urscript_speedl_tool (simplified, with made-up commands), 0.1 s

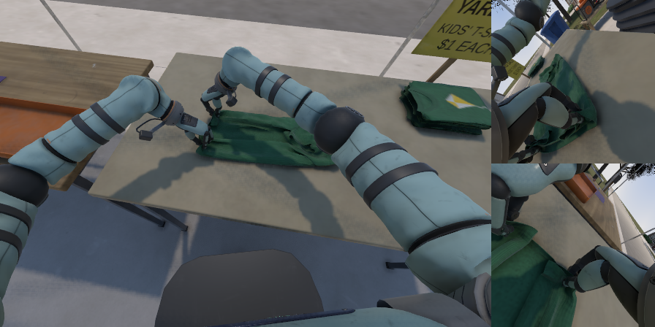R -95 454 447, 7 100 -2, -96 7 27, 0, tips 13 32 105, 18 43 106, 2 44 107. L -117 453 319, 7 100 0, -100 7 4, 0, tips 12 -32 105, 18 -42 105, 3 -40 104. Base. Head -6 49. Camera 479, 2 87 49, 100 -2 0

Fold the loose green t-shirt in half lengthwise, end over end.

right: speedl(in_tool([-0.003, -0.023, -0.047, 0.00, 0.00, 0.00]), a=5)
right: rq_move(255)
right: set_thumb([0.000, 0.000, 0.000])
right: set_index([0.000, 0.000, 0.000])
right: set_middle([0.000, 0.000, 0.000])
left: speedl(in_tool([0.005, -0.024, -0.041, 0.00, 0.00, 0.00]), a=5)
left: rq_move(254)
left: set_thumb([0.000, 0.000, 0.000])
left: set_index([0.000, 0.000, 0.000])
left: set_middle([0.000, 0.000, 0.000])
set_base([0.000, 0.000, 0.00])
set_head([0.00, 0.00])
